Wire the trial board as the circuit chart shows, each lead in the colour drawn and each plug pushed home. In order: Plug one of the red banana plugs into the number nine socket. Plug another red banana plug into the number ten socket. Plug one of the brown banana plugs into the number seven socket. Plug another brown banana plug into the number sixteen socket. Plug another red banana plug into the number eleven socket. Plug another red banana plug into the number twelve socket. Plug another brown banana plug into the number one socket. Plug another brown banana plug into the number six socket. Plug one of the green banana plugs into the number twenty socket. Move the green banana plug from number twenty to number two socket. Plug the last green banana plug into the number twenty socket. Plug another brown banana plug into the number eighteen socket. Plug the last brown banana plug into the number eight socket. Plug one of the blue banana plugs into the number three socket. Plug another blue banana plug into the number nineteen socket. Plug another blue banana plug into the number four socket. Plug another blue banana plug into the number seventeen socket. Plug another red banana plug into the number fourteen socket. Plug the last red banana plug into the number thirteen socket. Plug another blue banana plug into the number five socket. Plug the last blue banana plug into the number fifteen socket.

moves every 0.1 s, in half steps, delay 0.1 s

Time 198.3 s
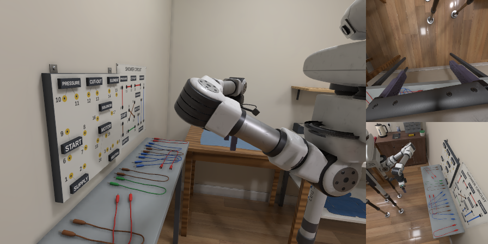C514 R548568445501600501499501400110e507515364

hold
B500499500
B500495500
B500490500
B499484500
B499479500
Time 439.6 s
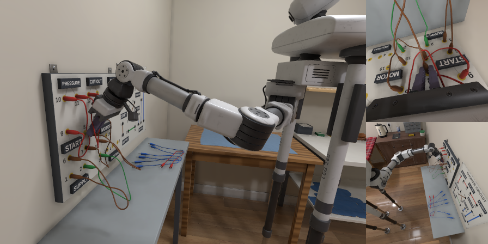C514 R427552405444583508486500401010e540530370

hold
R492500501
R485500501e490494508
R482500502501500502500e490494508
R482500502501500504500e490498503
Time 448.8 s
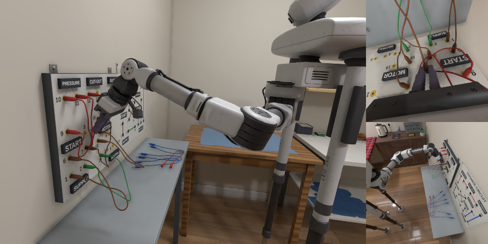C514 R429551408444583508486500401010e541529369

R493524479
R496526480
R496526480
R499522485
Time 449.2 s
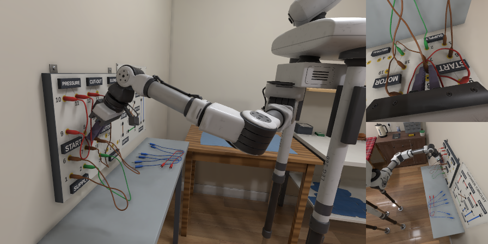C514 R427556404444583508486500401010e542532369

R499514492
R501494502
R502478512
R503470516
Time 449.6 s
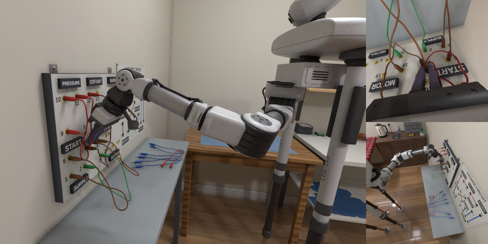C514 R427557403444583508486500401010e542534369

R504474513
R503484510
hold
hold
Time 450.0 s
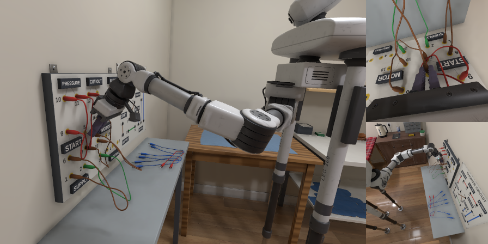C514 R428552405444583508486500401010e541531369

hold
hold
hold
R497500499e498492501
R496498499
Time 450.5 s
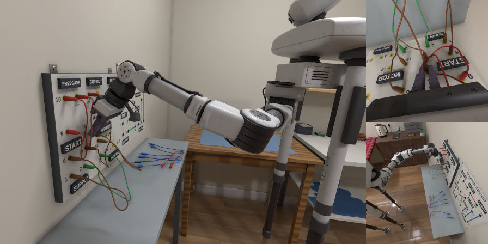C514 R428552405444583508486500401010e541531369

R494498500
R492500502
R490500503
R492498501
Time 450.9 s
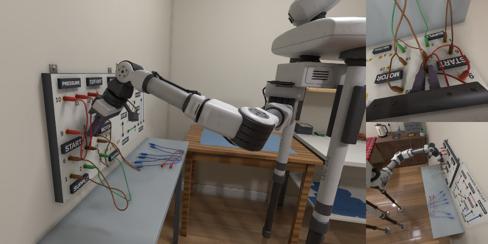C514 R427553406445583508486500401010e540530370

hold
hold
R488498502
R482498502
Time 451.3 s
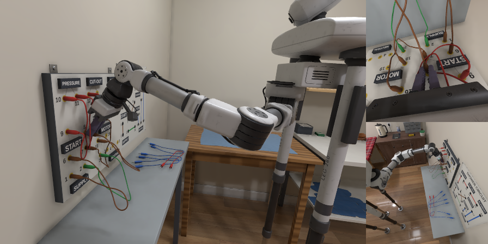C514 R426552406445583508486500401010e540530370

R480498502499500504500
R476498504501500508500
R476500504501498504500
R474498504500498500500
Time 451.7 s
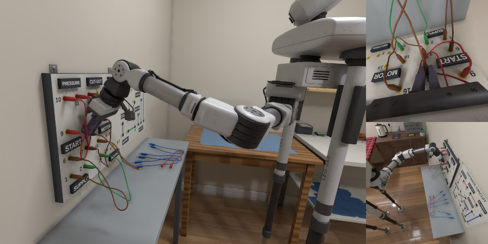C514 R424552406445583508486500401010e538530372

R478500503499500504500
R478500503501500510500
R478500503501500510500
hold
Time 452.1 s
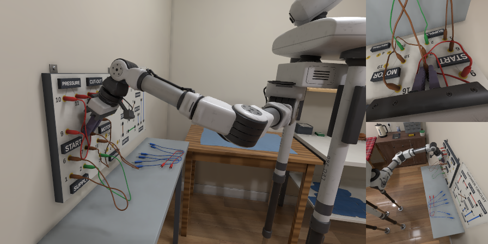C514 R424552406447584508487501401010e536529373

hold
R484500501
R490500501500500506500
R496500499
R502502499
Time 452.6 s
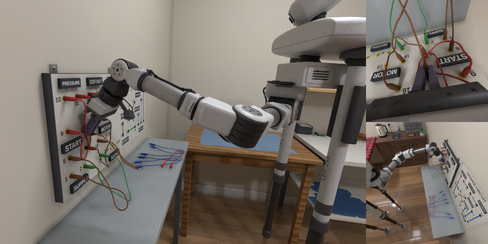C514 R424552406446584508487500401010e537529372

hold
R502500499
hold
hold
R502500499500500500516
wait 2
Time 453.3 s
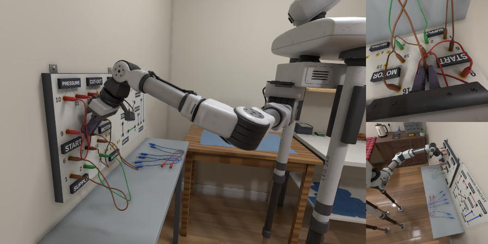C514 R424552406444583508487500401010e538530372

hold
hold
hold
R513486500e508488491
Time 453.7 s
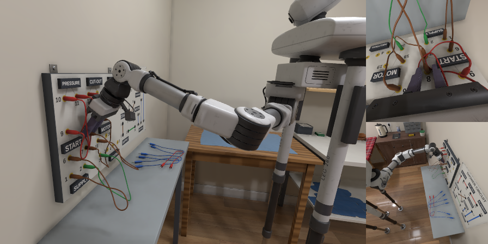C514 R424552406444583508487500401026e538530371

R533462498e520478483
R564454490e544482469
R596468485e571492454
R614484482
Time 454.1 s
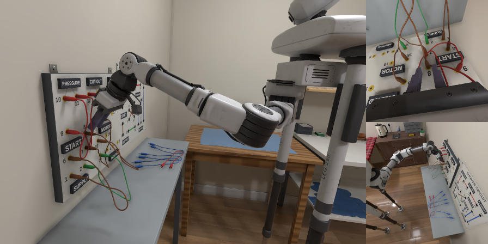C514 R431546405444582508487500401026e543527368

R620492482499502498500
R621498484e596516458
R623498483e600516465
R620504492499498498500e594520473
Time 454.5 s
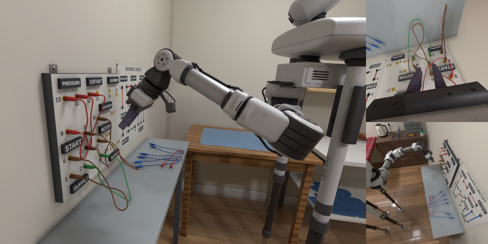C514 R457543401444582508486500401026e563530358

R614518513501494497500e586524480
R586536543501492497500e550518492
R545552574499488498500
R512564595500484500500
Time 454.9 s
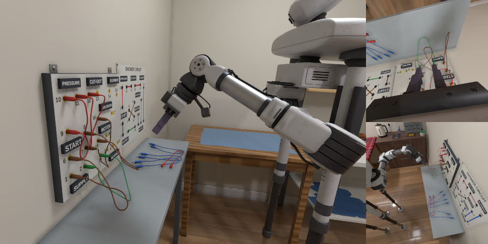C514 R480546404443582506490500400026e581534354

R496566602500482500500
R489564602500482500500e409498524
R489562601500484500500
R488562599500484500500
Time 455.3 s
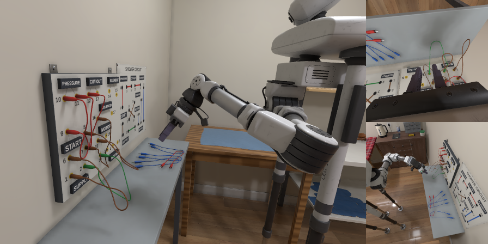C514 R480560426443582498503500400026e566535357

R489562601501484502500
R489562601501482502500e392516567
R489562601501482502500e395516577
R487560601501484502500
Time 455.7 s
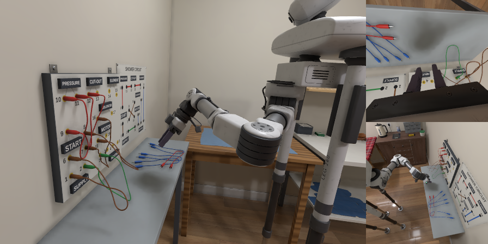C514 R478574448443582491516500401026e542538369

R484560600501484502500
R470560594500486500500
R445558581500488500500e439526591
R419550562503492501500e456514578
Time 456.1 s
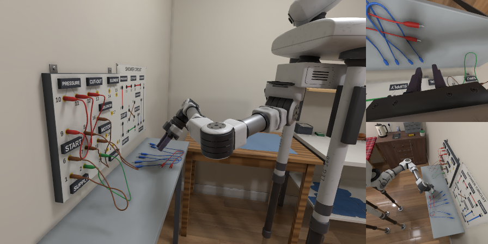C514 R473587470444582484528499404026e522545390

R400540541503496501500e470508556
R402530522e480502540
R420520512
R449510506
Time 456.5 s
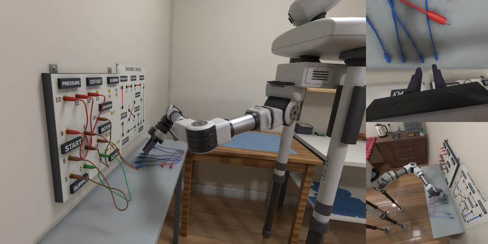C514 R454597480445582481532500405026e514547404

R475502502
hold
hold
hold
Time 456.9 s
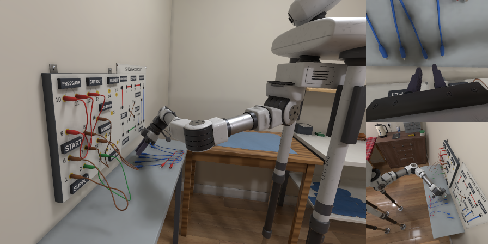C514 R447599481445581482532500405026e513548407

hold
R501526497500496500500
R504552499500494500500
R502556499500496500500e502522508
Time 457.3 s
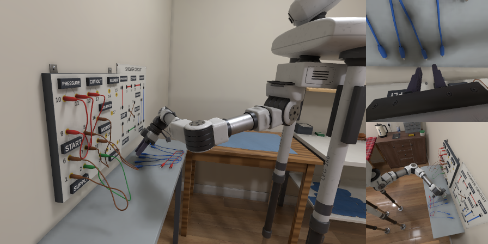C514 R447601480445581481533500405026e513549407

R502544499500498500500
R500522500
hold
R500500500
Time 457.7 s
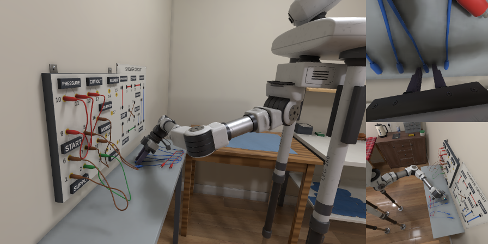C514 R448610481446581480535500406026e514553408

R500500500500500500474
hold
hold
hold
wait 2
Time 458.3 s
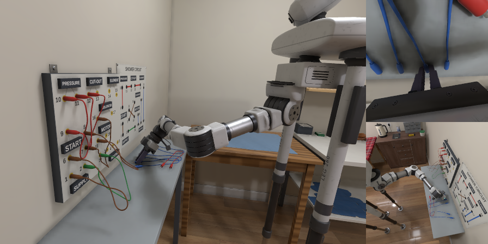C514 R448610481446581480535500406011e514553408

hold
hold
R511472501500502500500
R520440502500506500500
R527412504500508500500e498456480
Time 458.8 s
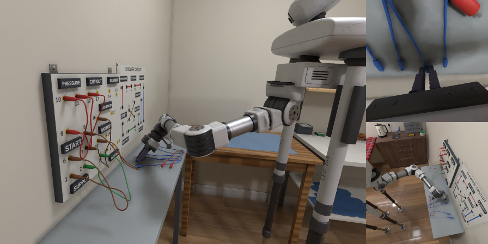C514 R449606481445581481533500406010e514552408

R531398505500510500500e496448482
R535392505500510500500e498448482
R535392503500510500500e499452485
R533392506499512498500e499450490
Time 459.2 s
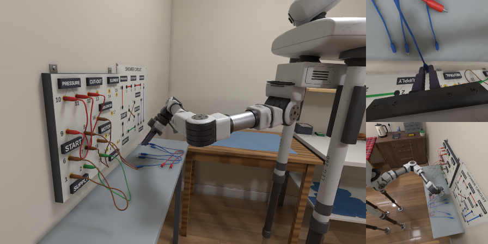C514 R456583482444581485526501404010e513542403

R532392506499512498500e498446494
R528392503498512501500
R523390501498512501500
R517388501500512500500e514390485
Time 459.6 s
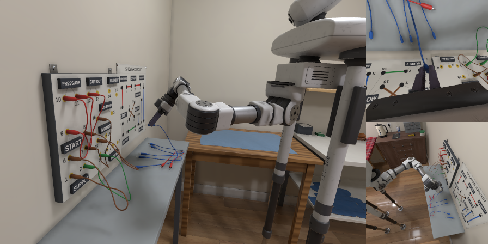C514 R463559482442581490517500401010e513531401

R513388500500512500500e523370482
R505386496500512500500e522408489
R497390497502514499500e516444497
R489390493500514500500e513454500
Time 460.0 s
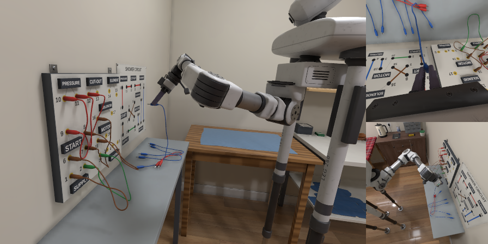C514 R464534482442581496508500400010e517510399

R487388492500514500500e512456504
R485386492500514500500e511456509
R483388493500514500500e511456513
R482390491501514502500e509456516
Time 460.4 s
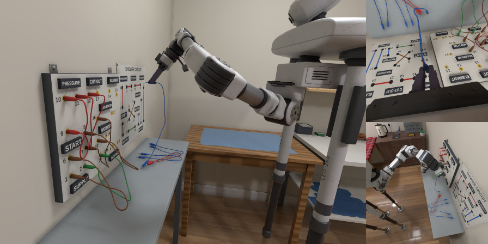C514 R461510480442582502497500400010e520500400

R482394491501514502500e510456518
R487414494498512501500
R491438497498508501500
R493468498
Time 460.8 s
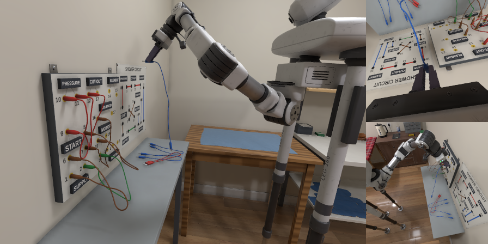C514 R458489478443582507487500401010e522491404

hold
hold
hold
hold
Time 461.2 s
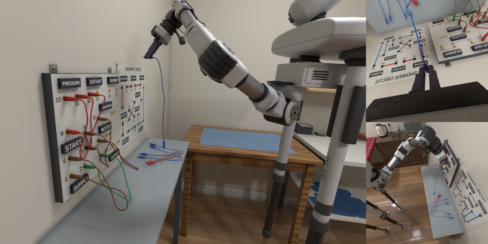C514 R457487478442581508486500401010e522489405

hold
hold
hold
hold
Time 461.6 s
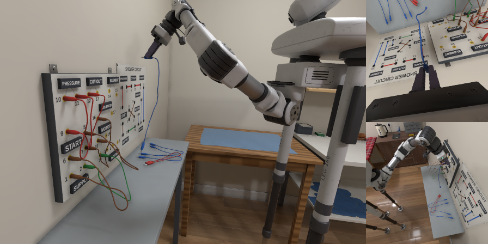C514 R457487478442581508486500401010e522489405

hold
hold
hold
hold
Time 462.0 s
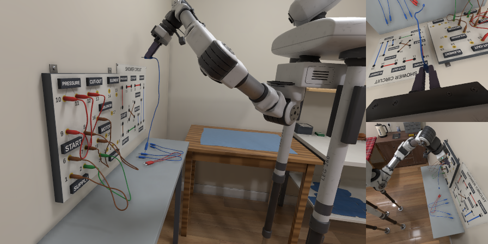C514 R457487478442581508486500401010e522489405

hold
hold
hold
hold
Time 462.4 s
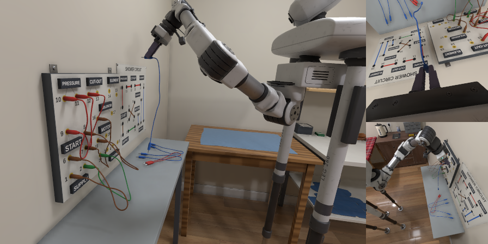C514 R457487478442581508486500401010e522489405

hold
hold
hold
hold
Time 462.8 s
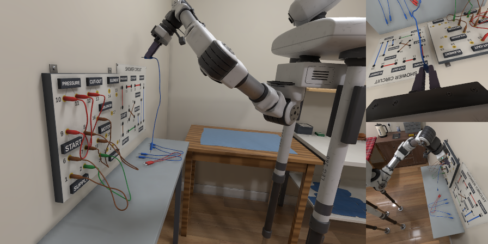C514 R457487478442581508486500401010e522489405

hold
hold
hold
hold
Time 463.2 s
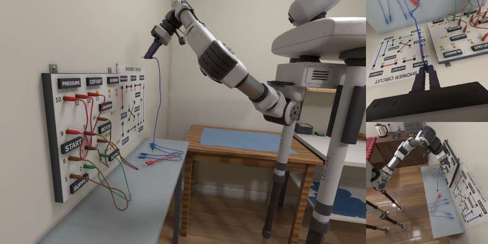C514 R457487478442581508486500401010e522489405

hold
hold
hold
hold
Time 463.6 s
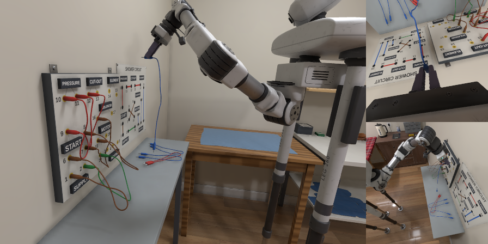C514 R457487478442581508487500401010e522489405

hold
hold
hold
hold
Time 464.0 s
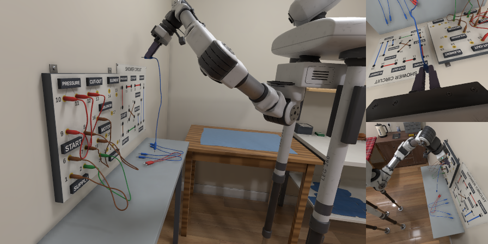C514 R457487478442581508487500401010e522489405

hold
hold
hold
hold
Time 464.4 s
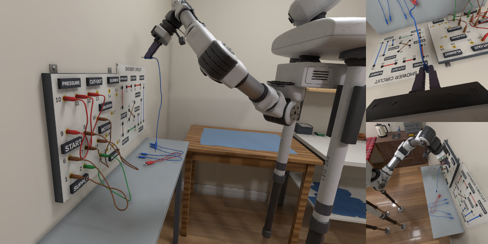C514 R457487478442581508486500401010e522489405

hold
hold
hold
hold
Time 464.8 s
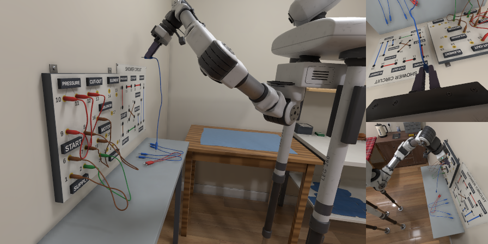C514 R457487478442581508487500401010e522489405

hold
hold
hold
hold
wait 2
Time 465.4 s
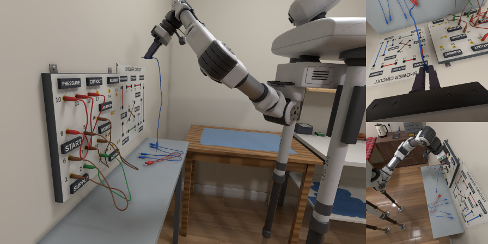C514 R457487478442581508487500401010e522489405

R493530498
R488564496
R484592489e494552464
R483604480e500558456
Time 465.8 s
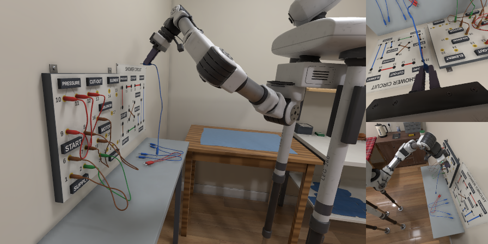C514 R456496477442581508487500401010e521493403

R489606468e505566450
R496604455e514572441
R499602446e524568438
R502600441e531566439
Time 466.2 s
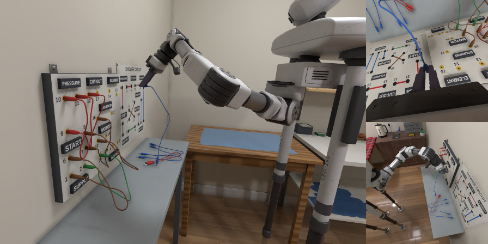C514 R454519470442581508486500401010e522507392

R503598440e537568439
R503598440e539572445
R503598440e544570448
R503598440
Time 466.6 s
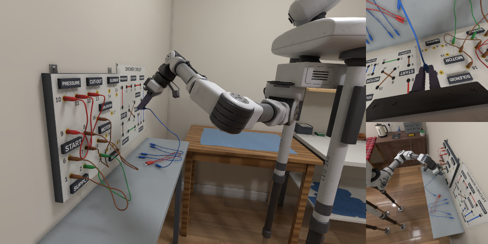C514 R455541457442581508486500401010e530522379

R503598440e553566455
R503600440e555560461
R498598442
R483594449
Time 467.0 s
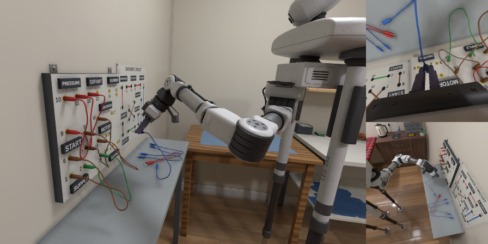C514 R456563444442581508486500401010e541537370

R450576468
R423556489e472520524
R425534503e459502530
R443516506e470500523
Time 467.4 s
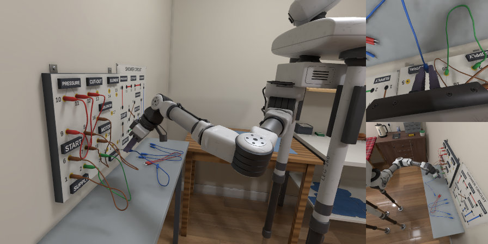C514 R444578438442581508486500401010e543547370

R468504504
R486500502
hold
hold
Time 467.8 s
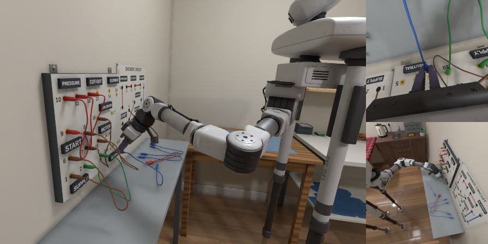C514 R438580439442581508486500401010e538547374

R500498500502500499500
hold
R500500500
hold
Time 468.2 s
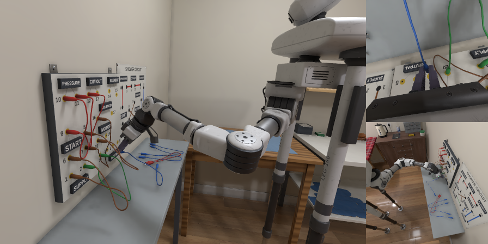C514 R438580439442581509486501401010e538547374

R498500501
R490496503
R482492504
R478494503
R478500503
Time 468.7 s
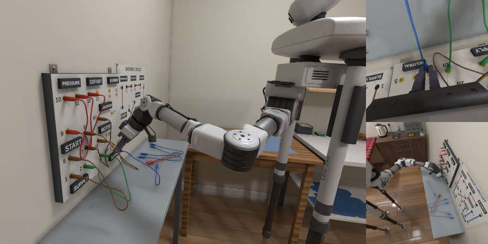C514 R435579439442581508486501401010e537546375

R482504502
R485506501
R490502501
R490502501
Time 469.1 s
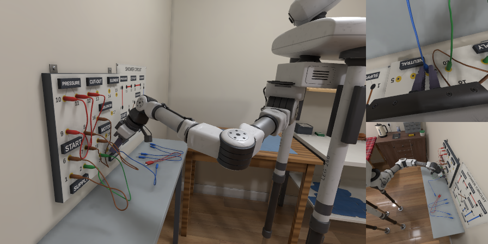C514 R432579440442581509486501401010e534546377

R490502501
R490502501
hold
hold
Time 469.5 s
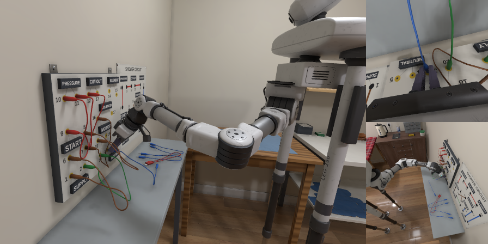C514 R431579440443582508486500401010e533546378

R494502500500500500510
hold
hold
R498502501
hold
